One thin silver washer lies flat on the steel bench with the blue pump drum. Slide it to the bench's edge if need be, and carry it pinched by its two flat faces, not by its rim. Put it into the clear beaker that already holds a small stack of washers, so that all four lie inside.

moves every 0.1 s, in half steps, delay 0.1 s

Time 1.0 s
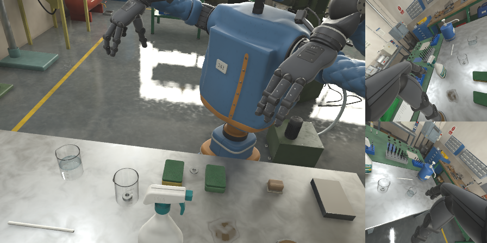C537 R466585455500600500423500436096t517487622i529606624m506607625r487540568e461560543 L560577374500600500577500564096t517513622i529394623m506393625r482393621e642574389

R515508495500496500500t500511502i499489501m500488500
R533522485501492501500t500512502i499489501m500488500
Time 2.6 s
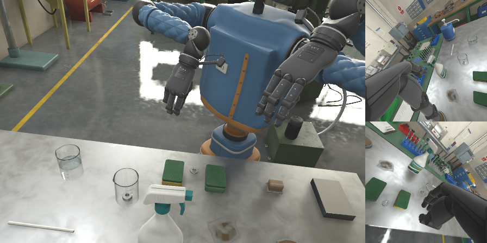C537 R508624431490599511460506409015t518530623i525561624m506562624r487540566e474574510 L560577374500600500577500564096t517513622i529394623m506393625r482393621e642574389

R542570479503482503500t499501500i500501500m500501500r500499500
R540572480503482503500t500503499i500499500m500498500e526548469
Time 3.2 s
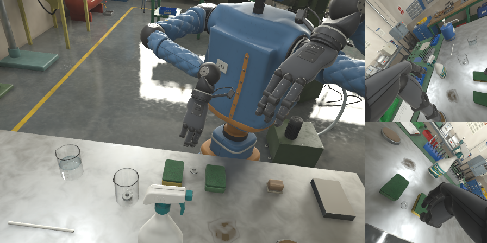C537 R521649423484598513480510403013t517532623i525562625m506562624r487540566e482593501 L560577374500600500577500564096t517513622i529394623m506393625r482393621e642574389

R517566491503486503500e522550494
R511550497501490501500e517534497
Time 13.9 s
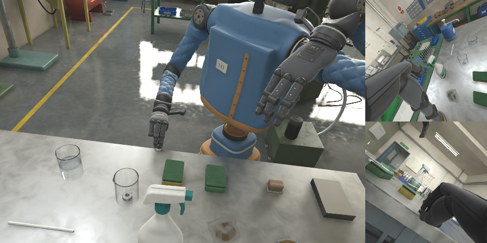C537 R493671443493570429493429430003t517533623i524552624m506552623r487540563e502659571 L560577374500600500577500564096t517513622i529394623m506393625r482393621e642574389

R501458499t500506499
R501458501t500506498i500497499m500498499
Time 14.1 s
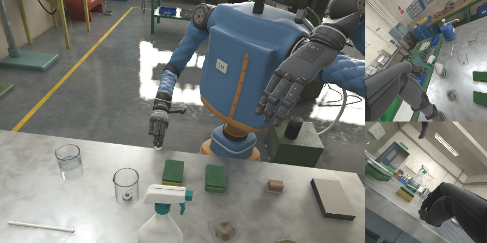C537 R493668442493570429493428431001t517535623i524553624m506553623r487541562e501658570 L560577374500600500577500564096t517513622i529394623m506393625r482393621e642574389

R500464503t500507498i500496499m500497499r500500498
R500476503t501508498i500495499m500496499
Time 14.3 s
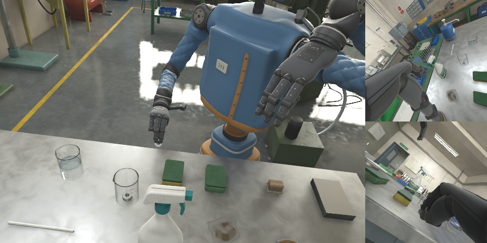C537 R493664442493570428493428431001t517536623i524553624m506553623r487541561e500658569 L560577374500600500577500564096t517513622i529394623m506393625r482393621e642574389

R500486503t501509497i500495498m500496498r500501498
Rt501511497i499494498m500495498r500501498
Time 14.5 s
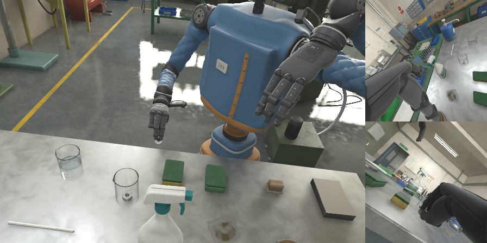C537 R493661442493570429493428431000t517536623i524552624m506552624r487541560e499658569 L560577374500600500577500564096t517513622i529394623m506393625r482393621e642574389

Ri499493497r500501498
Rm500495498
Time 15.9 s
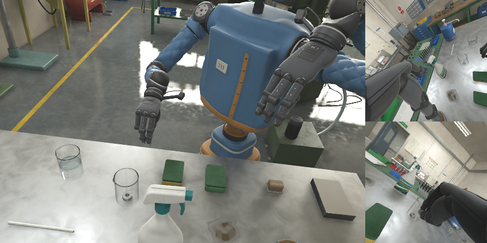C537 R484642414491585449481448417000t517536623i524552624m506552624r487542557e482639533 L560577374500600500577500564096t517513622i529394623m506393625r482393621e642574389

R473478415521510495500e487384403
R473486417521510495500e509386405
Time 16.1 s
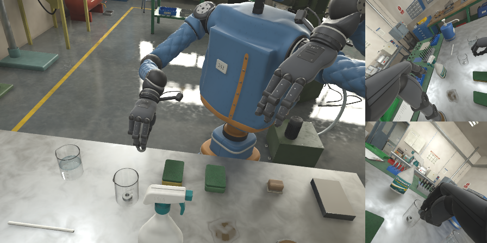C537 R481640405490590457477456413000t517536623i524552624m506552624r486542557e478627522 L560577374500600500577500564096t517513622i529394623m506393625r482393621e642574389

R475494427518508495500e529402413
R479498440517508497500e547420420
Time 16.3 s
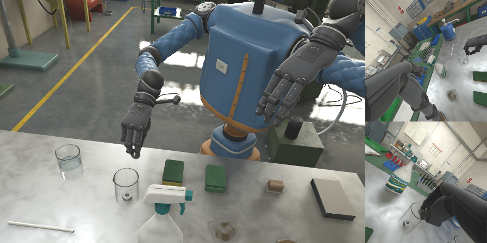C537 R478639395491593465473464411000t517536623i524552624m506552624r487542557e479614511 L560577374500600500577500564096t517513622i529394623m506393625r482393621e642574389

R486500457513506498500e552444439
R492500473506504500500e541464459
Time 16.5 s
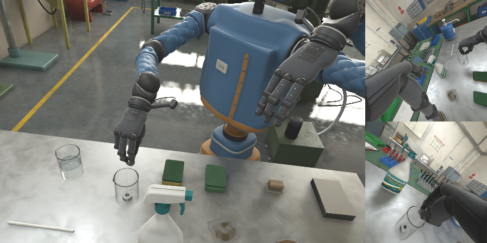C537 R475639388491596472469471409000t517536623i524552624m506552624r486542557e483605503 L560577374500600500577500564096t517513622i529394623m506393625r482393621e642574389

R495500490e523482475
R497498497500500500500e515488487
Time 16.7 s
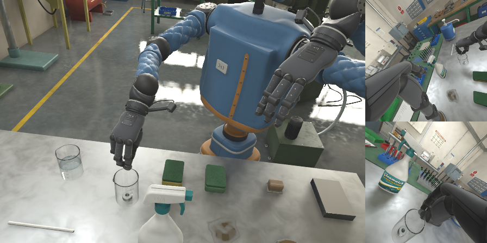C537 R474639385491596475468474409000t517536623i524552624m506552624r487542557e487600498 L560577374500600500577500564096t517513622i529394623m506393625r482393621e642574389

hold
hold
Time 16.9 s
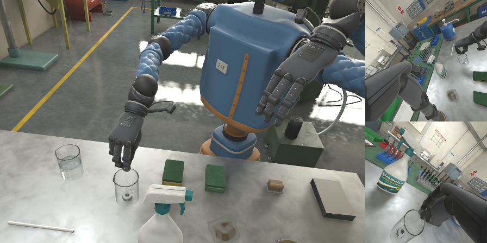C537 R474639384491597476467474409000t517536623i524552624m506552624r487542557e488599497 L560577374500600500577500564096t517513622i529394623m506393625r482393621e642574389

R503498503
hold
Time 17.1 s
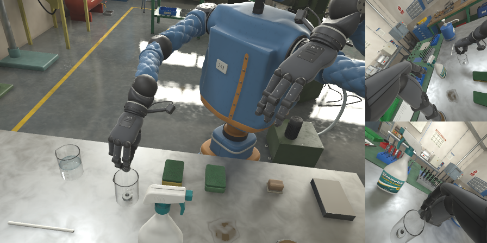C537 R474639384491597476467474409000t517536623i524552624m506552624r486542557e489599497 L560577374500600500577500564096t517513622i529394623m506393625r482393621e642574389

hold
R503504506
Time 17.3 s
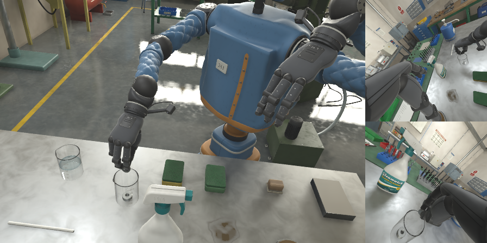C537 R474639384491597476468474409000t517536623i524552624m506552624r486542557e489599496 L560577374500600500577500564096t517513622i529394623m506393625r482393621e642574389

R503514506
R503524503e510502493
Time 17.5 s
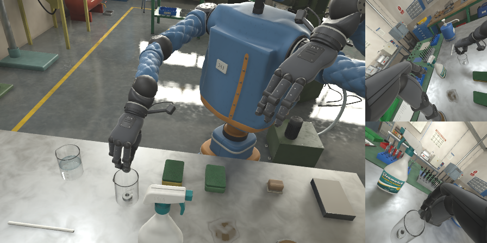C537 R474640384491597475468474409000t517536623i524552624m506552624r486542557e489599496 L560577374500600500577500564096t517513622i529394623m506393625r482393621e642574389

R503534503e512500492
R502534504e512504492
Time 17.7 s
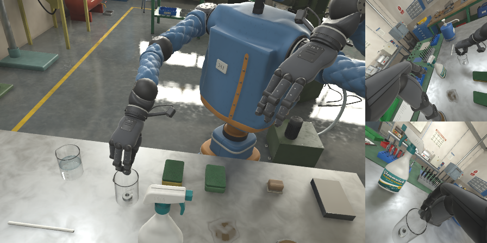C537 R474644384491597475468474409000t517536623i524552624m506552624r486542557e490600496 L560577374500600500577500564096t517513622i529394623m506393625r482393621e642574389

R503532506e512508492
R500524506
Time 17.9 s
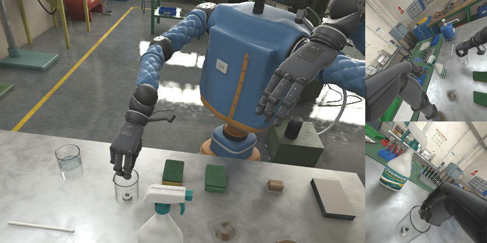C537 R474647384491597475468474409000t517536623i524552624m506552624r486542557e490600496 L560577374500600500577500564096t517513622i529394623m506393625r482393621e642574389

R500512506
R502504504
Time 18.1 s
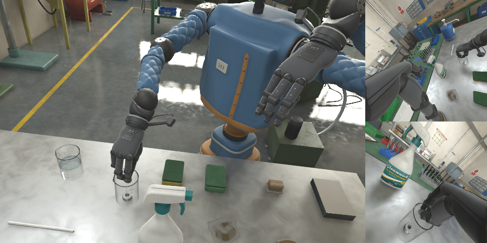C537 R474651384491597475468474409000t517536623i524552624m506552624r486542557e491601495 L560577374500600500577500564096t517513622i529394623m506393625r482393621e642574389

hold
hold
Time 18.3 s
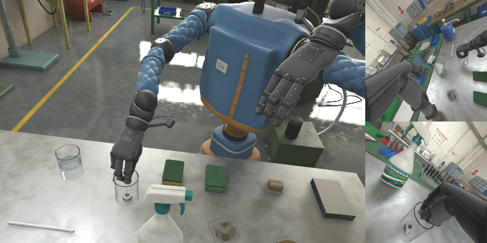C537 R474652383491597475468474409000t517536623i524552624m506552624r487542557e491601495 L560577374500600500577500564096t517513622i529394623m506393625r482393621e642574389

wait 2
R502496507
R503496508
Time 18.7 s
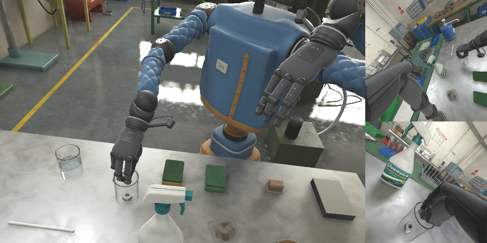C537 R474652383491597475468474409000t517536623i524552624m506552624r486542557e491601495 L560577374500600500577500564096t517513622i529394623m506393625r482393621e642574389

hold
hold
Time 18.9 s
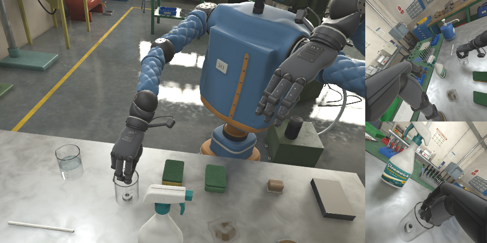C537 R474652384491597475468474409000t517536623i524552624m506552624r486542557e491601496 L560577374500600500577500564096t517513622i529394623m506393625r482393621e642574389

Rt502510497i500494498r500500499
R499494504t501505499i500497499m500498499
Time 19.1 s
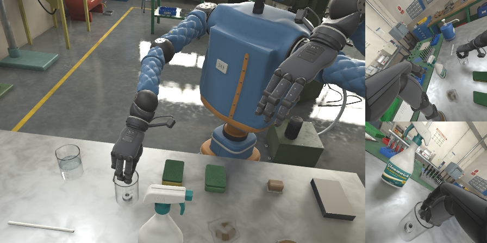C537 R474652384491597475468474409000t517536623i524552624m506552624r486542557e491601496 L560577374500600500577500564096t517513622i529394623m506393625r482393621e642574389

R499484504t500499500i500501500m500501500r500500501
R500468506r500500501
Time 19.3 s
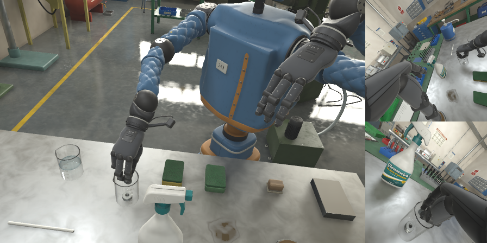C537 R474651384491597475468474409000t517536623i524552624m506552624r486542557e491601496 L560577374500600500577500564096t517513622i529394623m506393625r482393621e642574389

R503440511t500499500i500501500m500501500
R506418517t500499500i500501500m500502500
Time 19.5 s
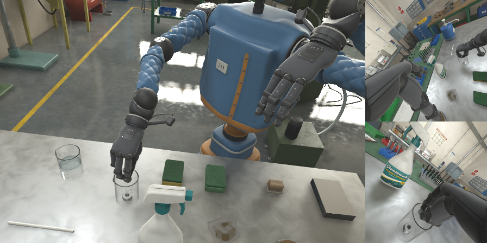C537 R474649384491597475468474409002t517534624i524553624m506553624r487542558e490600496 L560577374500600500577500564096t517513622i529394623m506393625r482393621e642574389

R511416529t500497500i500503500m500503500
R514424543t500491500i501511500m500512500r500499503
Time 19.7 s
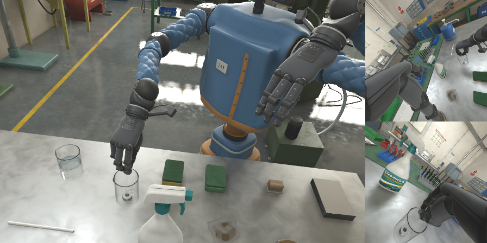C537 R474640385491596475468474409003t517534624i524554624m506553624r487542558e486596498 L560577374500600500577500564096t517513622i529394623m506393625r482393621e642574389

R519438562t500487500i502517501m500517501r500499505
R525454573t500485500i502519501m500518501r500499505
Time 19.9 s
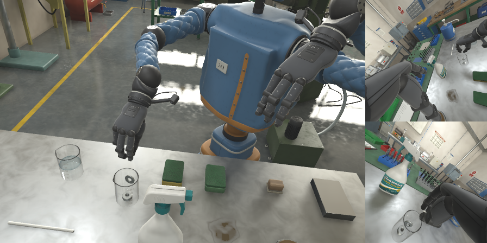C537 R476632389491596475468473409010t517531624i524557624m506557624r487542558e481591502 L560577374500600500577500564096t517513622i529394623m506393625r482393621e642574389

R524470571501500499500t500491500m500512500r500499505
R522482564t500496500m500506500r500499504
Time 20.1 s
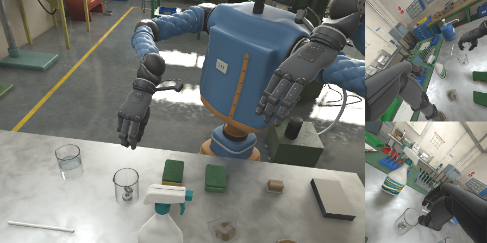C537 R479626397491596475468473409032t517522624i526570625m506570625r487541562e474589509 L560577374500600500577500564096t517513622i529394623m506393625r482393621e642574389

R516490548
R510496531r500500502
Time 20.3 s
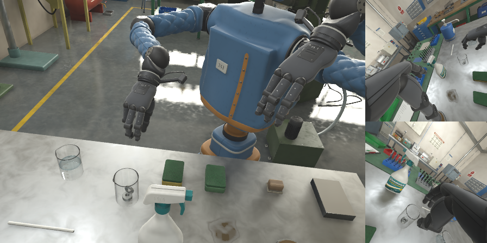C537 R481624404491596475467473409041t517518624i526575625m506575624r487540565e470588514 L560577374500600500577500564096t517513622i529394623m506393625r482393621e642574389

R505498515e496508504
hold
